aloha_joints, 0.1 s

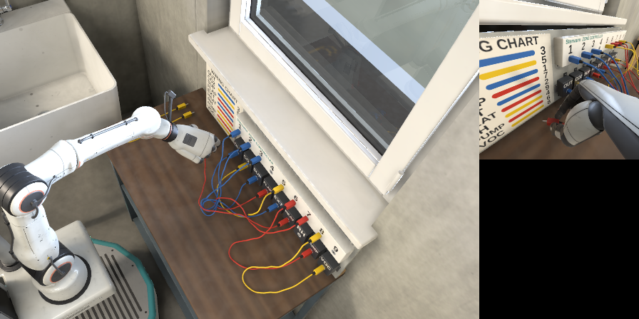R joints -19 2 111 -65 46 113, 690 107 50, 49 28 -83, 50 -87 0, 0, tips 23 51 175, 23 82 176, 10 64 89, -14 61 80, -31 59 72. Torso joints 179. Base. Camera 226 -631 1248, 35 43 -83, 83 -56 7
[-0.324, 0.040, 1.937, -1.128, 0.797, 1.972, 0.00, 0.023, 0.051, 0.175, 0.023, 0.082, 0.176, 0.010, 0.064, 0.089, -0.014, 0.061, 0.080, -0.031, 0.059, 0.072, 0.179, 0.000, 0.000, 0.000]

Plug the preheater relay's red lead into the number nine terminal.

[-0.374, 0.007, 1.875, -1.160, 1.031, 1.936, 0.00, 0.024, 0.068, 0.170, 0.025, 0.065, 0.170, 0.009, 0.064, 0.089, -0.015, 0.061, 0.079, -0.030, 0.059, 0.073, 0.179, 0.000, 0.000, 0.000]
